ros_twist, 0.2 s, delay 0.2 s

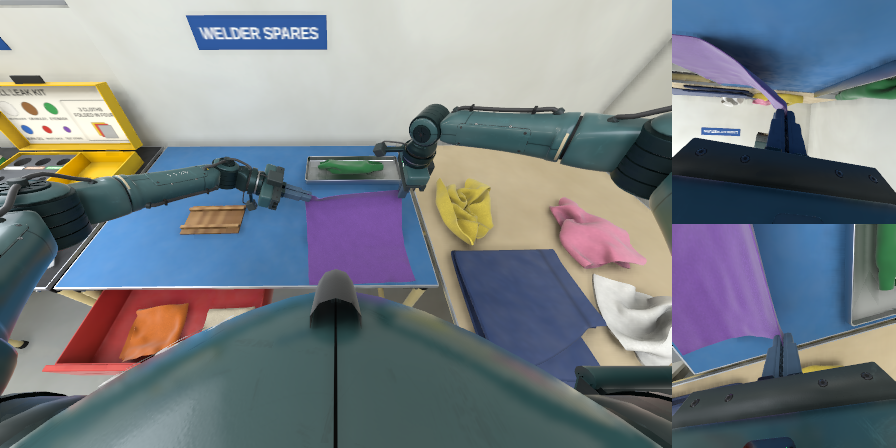R 555 -182 907, 14 0 -99, 99 0 14, 2. L 553 82 894, 7 -90 -43, 99 0 14, 2. Base. Head 0 52. Camera 105 0 1336, 62 0 -78, 0 -100 0

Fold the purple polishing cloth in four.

right_twist: {linear: {x: -0.047, y: -0.004, z: 0.004}, angular: {x: 0.00, y: -0.17, z: 0.00}}
right_gripper: {position: 0.000}
left_twist: {linear: {x: -0.046, y: -0.001, z: 0.005}, angular: {x: 0.04, y: -0.13, z: 0.00}}
left_gripper: {position: 0.003}
cmd_vel: {linear: {x: 0.000, y: 0.000}, angular: {z: 0.00}}
head: {pan: 0.00, tilt: 0.00}
